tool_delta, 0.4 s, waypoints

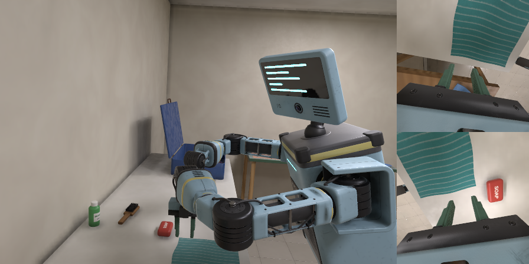R 7 506 1135, 2 100 0, -100 2 9, 40. L -16 505 912, 3 100 0, 100 -3 -8, 40. Base. Camera 662, 1 16 99, 100 -6 0

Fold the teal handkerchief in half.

R502524557500500499500 L500477557 B500500500
